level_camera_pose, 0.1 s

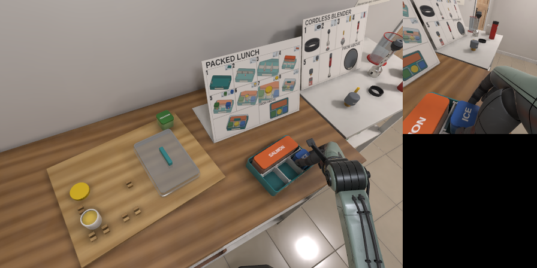R 414 668 411, -23 90 37, 83 -2 56, 30, tips 20 22 149, 19 88 150, 8 54 76, -13 51 68. Camera 1605, 6 80 59, 100 -8 0
R604667353477590537583498556030t500500500i500500500m500500500r500500500

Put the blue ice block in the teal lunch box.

R604667353477590537583498556016t500505499i501495499r500499500
